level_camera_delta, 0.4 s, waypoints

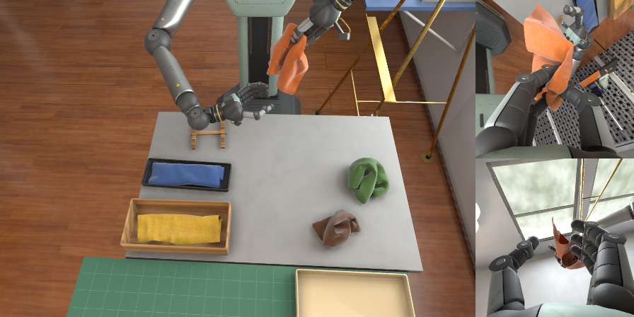R 62 861 783, 97 -21 16, -16 0 99, 49, tips 0 -34 145, 23 32 147, 0 33 147, -23 33 147. L 147 675 844, -61 79 5, -63 -44 -64, 0, tips 0 6 145, 23 7 143, 0 -11 150, -23 8 143. Base. Camera 1870, -3 84 54, 100 4 0

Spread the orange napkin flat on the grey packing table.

R529502503500501489489t500508498i500496499m500495499r500495499 L500500500t500485492i500501500m500519492r500501500 B500500500
